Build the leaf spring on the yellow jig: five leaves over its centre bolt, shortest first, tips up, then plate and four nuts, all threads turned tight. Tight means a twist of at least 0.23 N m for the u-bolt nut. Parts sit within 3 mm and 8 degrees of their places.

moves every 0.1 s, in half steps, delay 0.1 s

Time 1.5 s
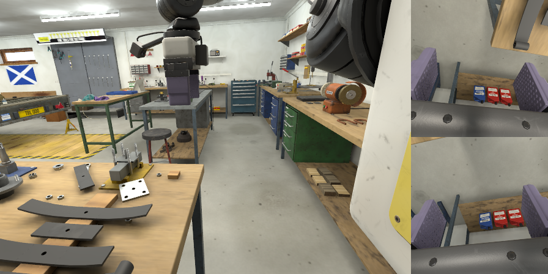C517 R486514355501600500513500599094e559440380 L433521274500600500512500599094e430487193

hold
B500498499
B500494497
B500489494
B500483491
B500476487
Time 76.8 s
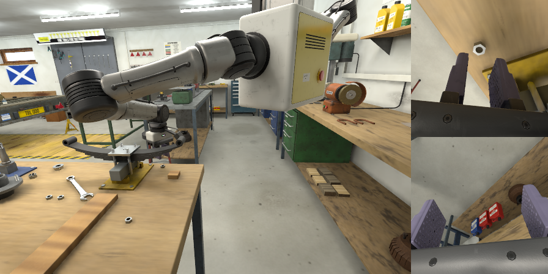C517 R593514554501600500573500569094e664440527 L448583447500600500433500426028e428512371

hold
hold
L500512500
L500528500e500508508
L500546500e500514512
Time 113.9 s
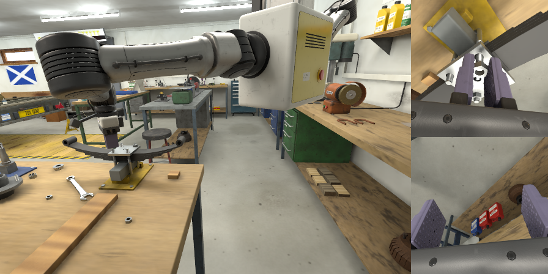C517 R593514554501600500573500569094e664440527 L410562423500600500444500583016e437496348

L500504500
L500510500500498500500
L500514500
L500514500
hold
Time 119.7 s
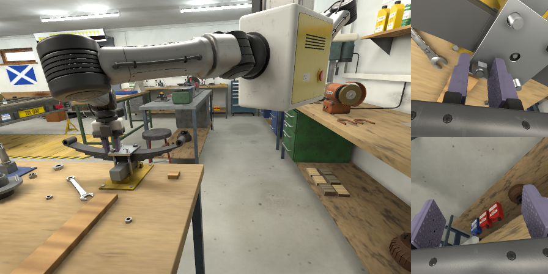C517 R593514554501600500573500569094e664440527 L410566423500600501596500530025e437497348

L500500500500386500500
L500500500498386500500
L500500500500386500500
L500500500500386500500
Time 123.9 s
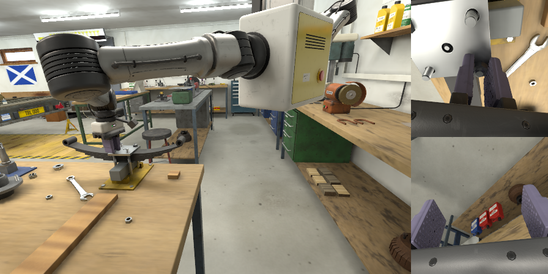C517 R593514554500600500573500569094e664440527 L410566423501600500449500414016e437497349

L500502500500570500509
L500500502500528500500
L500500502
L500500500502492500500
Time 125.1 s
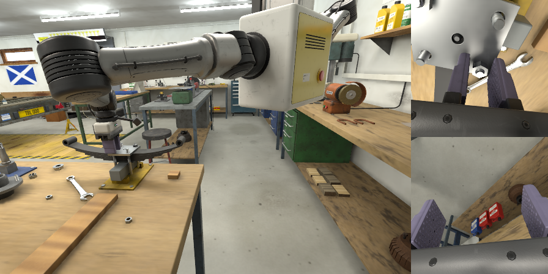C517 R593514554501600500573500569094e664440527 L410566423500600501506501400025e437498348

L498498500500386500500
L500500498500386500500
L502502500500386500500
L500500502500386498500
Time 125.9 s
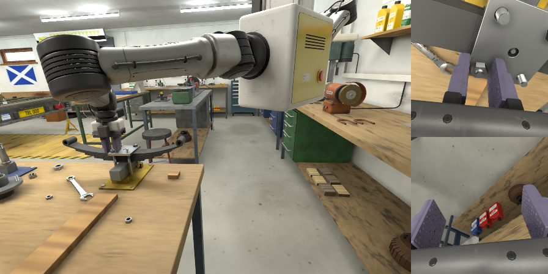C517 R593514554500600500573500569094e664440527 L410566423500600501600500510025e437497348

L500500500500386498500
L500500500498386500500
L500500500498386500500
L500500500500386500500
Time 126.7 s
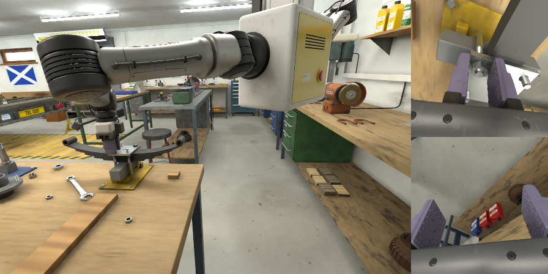C517 R593514554501600500573500569094e664440527 L410566423500600500486500599025e437497349

L500500500500386500500
L500500500500392500500
L500500500500430500500
L500500500500472500500
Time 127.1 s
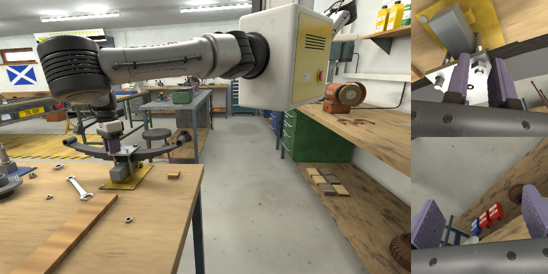C517 R593514554500600500573500569094e664440527 L410566423500600500420500560025e437498348

hold
L500500500500500500475
hold
hold
hold
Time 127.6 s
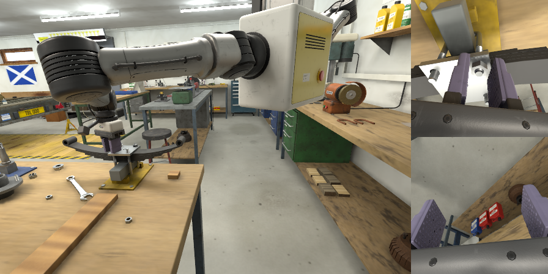C517 R593514554501600500573500569094e664440527 L410566423500600500413500549025e437498348

hold
hold
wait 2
L500500500502546500500
L500500500502590500500
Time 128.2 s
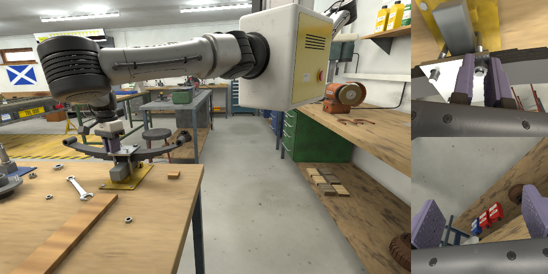C517 R593514554501600500573500569094e664440527 L410566423500600500413500549016e437498348

L500500500500612500500
L500500500500612500500
L500500500500614500500
L500500502500614500500
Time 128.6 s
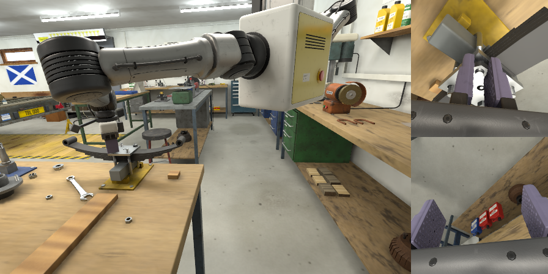C517 R593514554500600500573500569094e664440527 L410566423500600500456500590016e437498348

L500500502500616500500e496492502
L500500502502614500500
L500500500502614500500
L500500500502614500500
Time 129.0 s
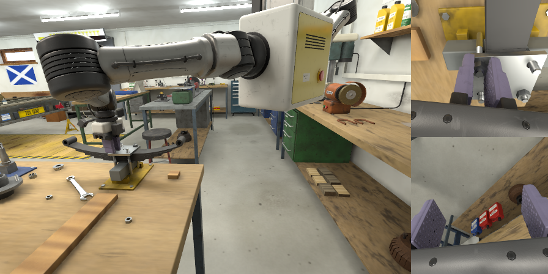C517 R592514554500600500573500569094e664440527 L410566422501600500543500590016e437497349

L500500502500616500500
L500500502500614500500
L500500502502614500500
L500500502502614500500
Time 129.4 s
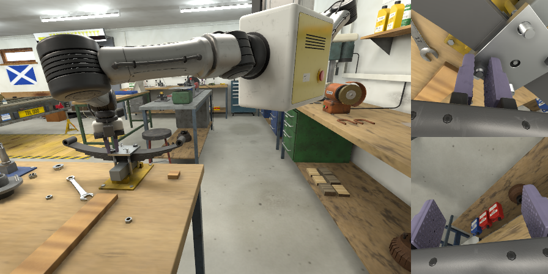C517 R593514554501600500573500569094e664440527 L410566422501600500595499531016e437497349

L500500502502614500500
L500500502500614502500
L500500502502616502500
L500500502502616500500
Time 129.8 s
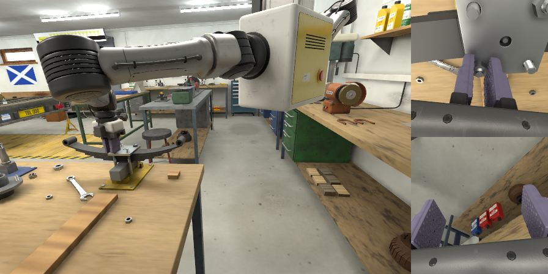C517 R593514554501600500573500569094e664440527 L410566422500600500588500453016e437497349

L500500502502614500500
L500500502500614500500
L500500502500614500500
L500500502502614500500e498494500
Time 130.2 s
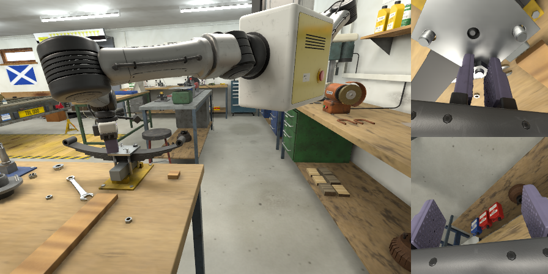C517 R593514554501600500573500569094e664440527 L410566423500600500527500404016e437498348

L500500502502614500500
L500500500502614500500
L500500500502614500500
L500500502502606500510
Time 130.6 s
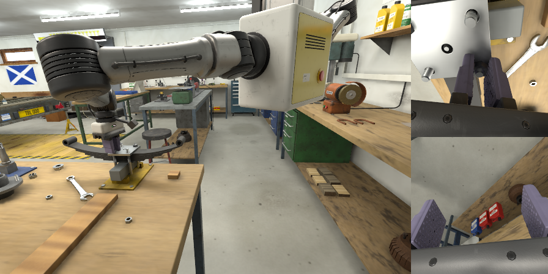C517 R593514554501600500573500569094e664440527 L410566423501600500449500414016e437497349

L500500502500570500509
hold
hold
L500500498502500500500
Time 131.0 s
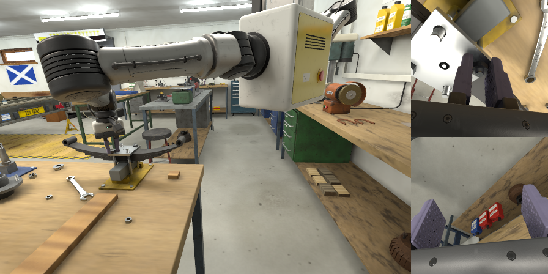C517 R593514554500600500573500569094e664440527 L410566423500600500414500450023e436497349

L500502498
L500502498500492500500
L500500500500456500500
L500500500500416500500
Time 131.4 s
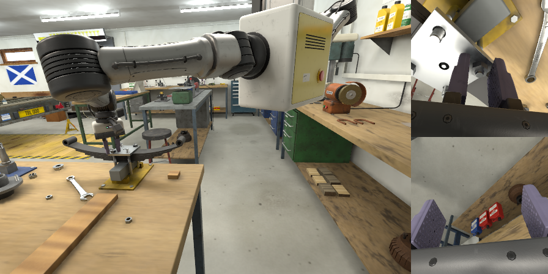C517 R593514554501600500573500569094e664440527 L410566423500600501414501448025e437497348

L500500500500394500500
L500500500500390500500
L500500500500388500500
L500500500498388498500
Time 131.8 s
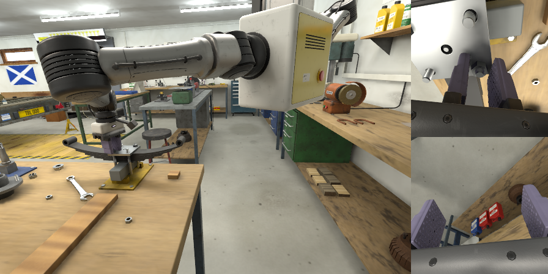C517 R593514554501600500573500569094e664440527 L410566423500600501464501407025e437498348

L500498500500388498500e496494504
L500500502500390500500
L500500500500390500500
L500502500500388500500
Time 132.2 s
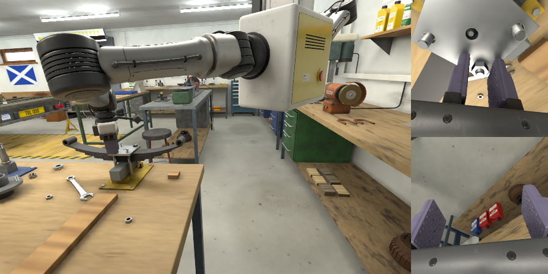C517 R592514554500600500573500569094e664440527 L410566423500600501541501409025e437497348

L500500500500388500500
L500498500500388500500
L500500500500388498500
L500500500500390498500
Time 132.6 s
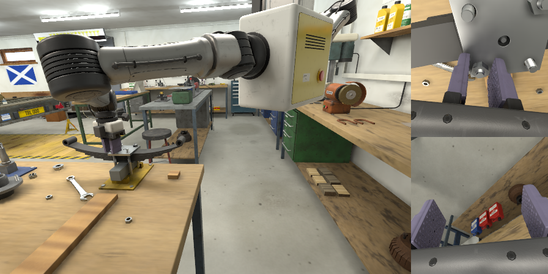C517 R593514554500600500573500569094e664440527 L410566423500600501594500465025e437497348

L500500500500390500500
L500498500498396500500
L500500500498432500500
L500500500500472500500
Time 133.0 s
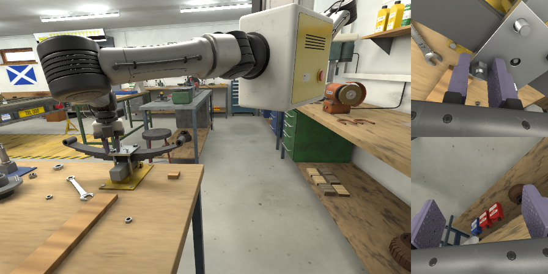C517 R593514554501600500573500569094e664440527 L410566423500600500592500539025e437498348

L500500500
L500500500500500500475
hold
hold
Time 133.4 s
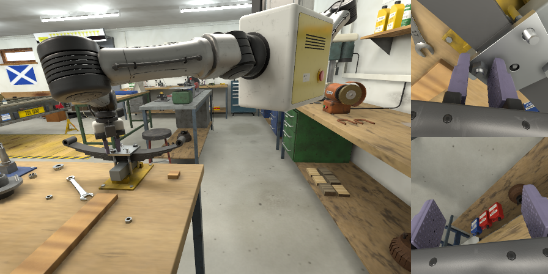C517 R593514554501600500573500569094e664440527 L410566423500600500586500551025e437498348

hold
hold
hold
hold
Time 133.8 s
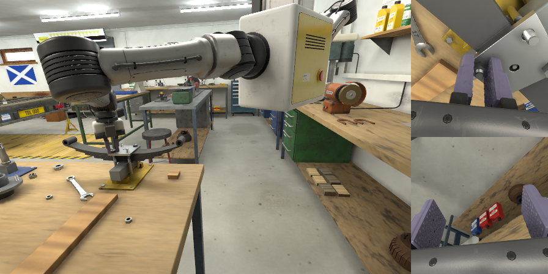C517 R593514554500600500573500569094e664440527 L410566423500600500586500551017e437498349

hold
L500500500500546500500
L500500500500592500500
L500500500500616500500
L500500500500616500500e498494500
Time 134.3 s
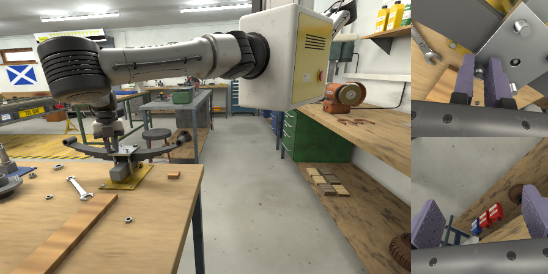C517 R593514554501600500573500569094e664440527 L410566423500600500597500522016e437498349

L500500500500616500500
L500500500500616500500
L498500500500618500500
L498500500500618500500
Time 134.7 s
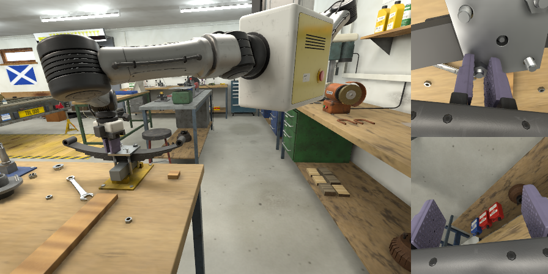C517 R593514554501600500573500569094e664440527 L411566423500600500583500444016e437497349

L498500500500616500500
L498500500502616500500
L498500500502618500500
L498500500500618500500
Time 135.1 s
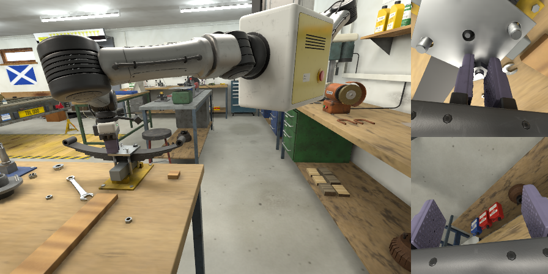C517 R593514554501600500573500569094e664440527 L411566423500600500516500401016e437497348

L498500502500618500500
L498500502500612500512
L498500502502574500500
L500500502502532500500
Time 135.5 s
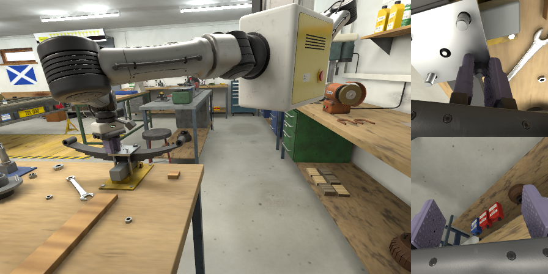C517 R593514554501600500573500569094e664440527 L410566422501600500440500420017e437498349

L500500500
hold
hold
hold
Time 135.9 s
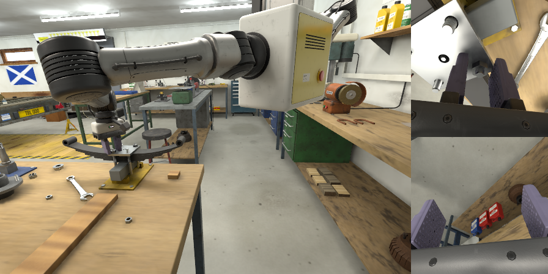C517 R593514554500600500573500569094e664440527 L410566423501600501429501429028e437498348

hold
L500484500
L498470500500498502500
L492462496500490502500
L484468490500478500500
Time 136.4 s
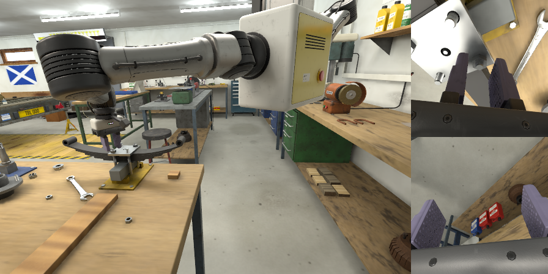C517 R593514554500600500573500569094e664440527 L410563423500600501430500428028e437497348

L476480485500468498500
L470492483500462500500
L464502481498454500500
L459508477498444500500
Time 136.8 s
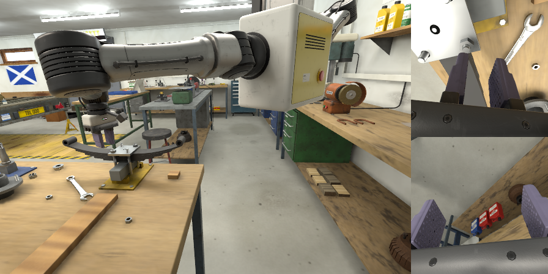C517 R592514554500600500573500569094e664440527 L405559419500600501449501414028e438496346

L447518471500428500500
L435528464500412500500e494498504
L427536458500400500500
L421538458500396502500
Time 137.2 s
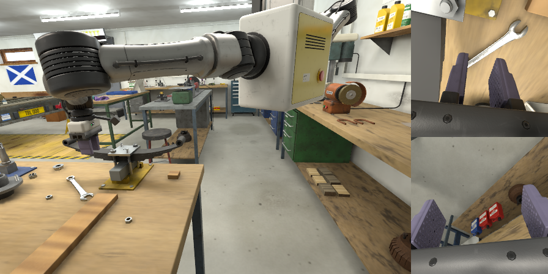C517 R593514554500600500573500569094e664440527 L394563413501600500501500400028e438496347

L421542456500394500500
L423544456500396500500
L429542458498402500500
L435540464498412502500
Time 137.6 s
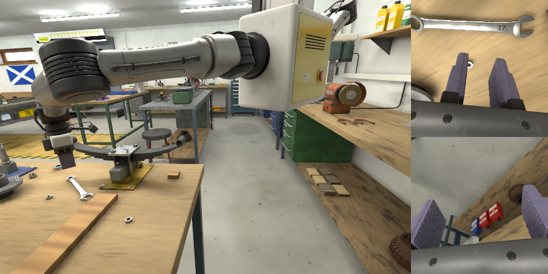C517 R593514554500600500573500569094e664440527 L378572404501600501568500427028e435498351

L449532473500430502500
L461528479500446502500
L468524481500456500500
L470526483500462500500e489510526
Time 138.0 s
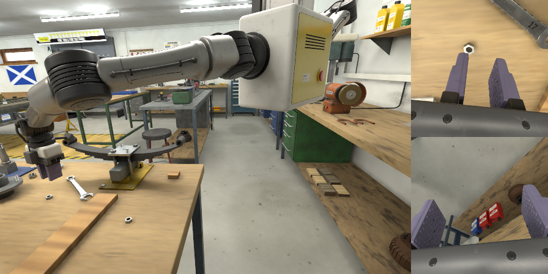C517 R593514554501600500573500569094e664440527 L369578399500600500593500463028e433502357

L478524487500472500500
L486520494500482502500
L494514496498490502500
L496506498
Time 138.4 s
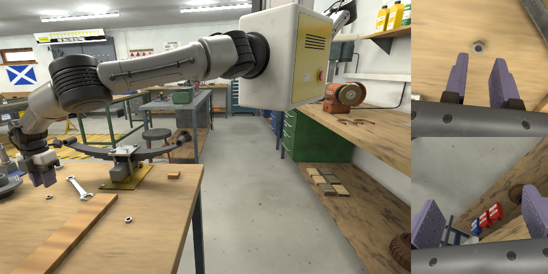C517 R593514554501600500573500569094e664440527 L364583396500600500599500484028e431505361

L498502500500498500500
hold
hold
hold
L500512500
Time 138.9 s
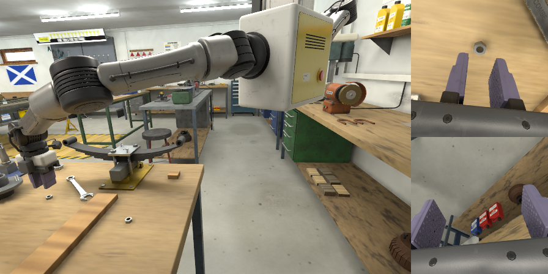C517 R593514554501600500573500569094e664440527 L363584396500600500599500486028e431505362

L500528500
L502546500
L502552500500502498500
L502544500
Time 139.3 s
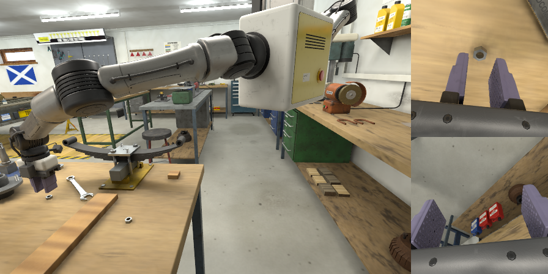C517 R593514554500600500573500569094e664440527 L363589396500600500599500486028e430508363

L500526500500500500500
L500510500
hold
L500500500
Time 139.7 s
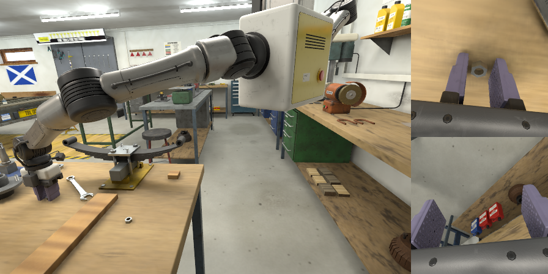C517 R593514554501600500573500569094e664440527 L364595396500600500599500485028e430511366

L500500500500500500472
hold
hold
hold
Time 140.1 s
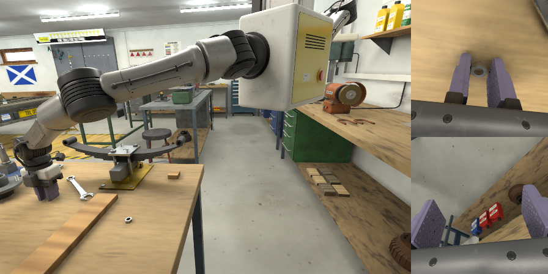C517 R593514554501600500573500569094e664440527 L364595396500600500599500485019e430511366

hold
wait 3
L500488500
L500472500500498500500
L506460504500488500500
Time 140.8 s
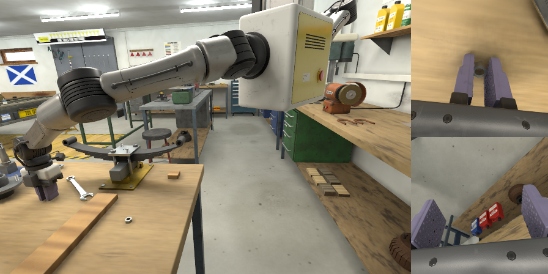C517 R593514554501600500573500569094e664440527 L364594396500600500599500485016e430511366

L512456512500476500500
L520460517500466500500
L522468519500462500500
L522474517500462500500
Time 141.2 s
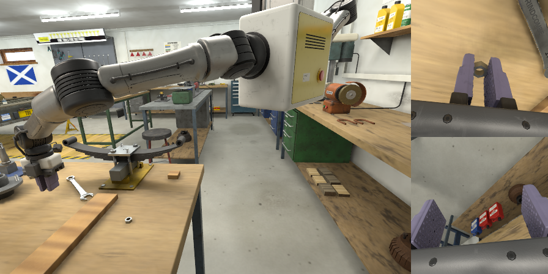C517 R593514554500600500573500569094e664440527 L366586398500600500600500500016e431506361

L522476519500460500500
L525472523500452500500
L531470529500440498500
L541464537500424498500
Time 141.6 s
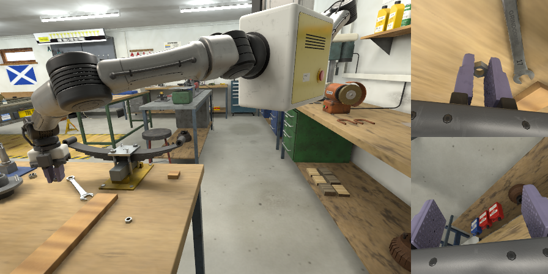C517 R593514554500600500573500569094e664440527 L371580402500600500596500530016e432503357

L549460541500408500500e506478482
L555460545500400500500e504478486
L557460547500398500500
L557462547500398500500
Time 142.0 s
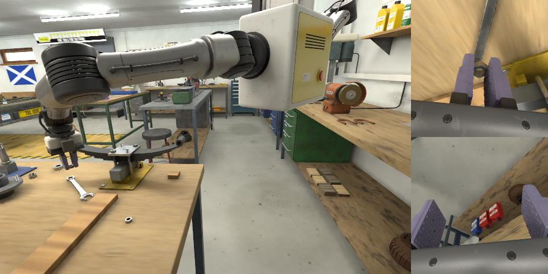C517 R593514554501600500573500569094e664440527 L380573410500600500562500579016e433499354

L555464547500396500500
L555466547502396498500
L555466547502396498500
L555470545500396500500
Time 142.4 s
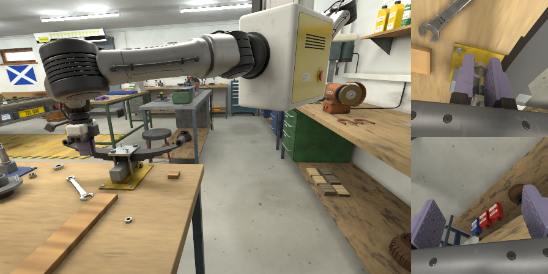C517 R593514554501600500573500569094e664440527 L391565420500600500494500600016e434498353

L555472545500398500500
L549476543500406500500
L543480539500418500500e492496514
L535488529500436500500e492494516
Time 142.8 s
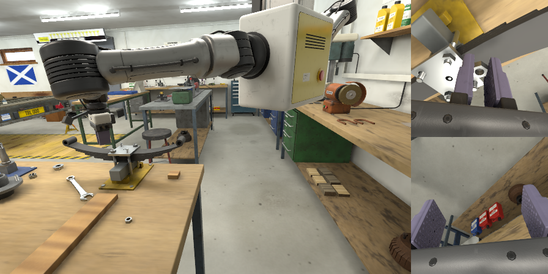C517 R593514554501600500573500569094e664440527 L402559429500600500431500572016e433498355

L527492523500450500500
L522496519500458498500
L522500519502460498500
L522506519500460500500
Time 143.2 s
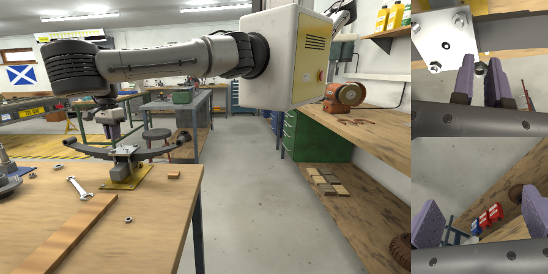C517 R593514554501600500573500569094e664440527 L408557434500600500409500541016e432497357

L520510517500464500500
L514514512500476500500
L506518506500486500500
L502516500
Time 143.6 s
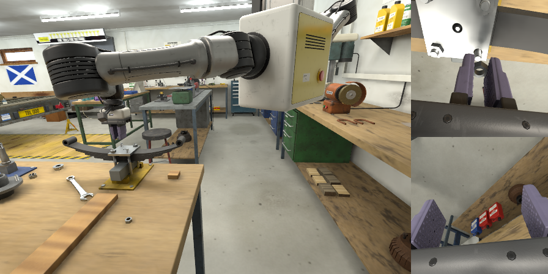C517 R593514554501600500573500569094e664440527 L412559438500600500402500518016e431499359

L502510500500498500500
L500504500
L500502500
hold
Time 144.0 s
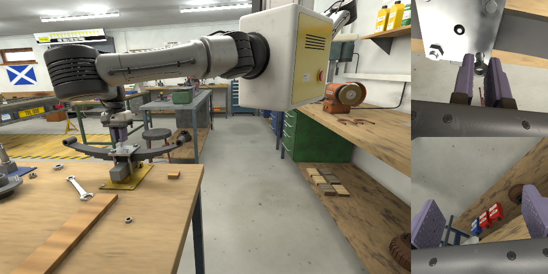C517 R593514554501600500573500569094e664440527 L412561438500600500401500515016e431499360

hold
hold
L500506500500498502500
L498510500
L500514500
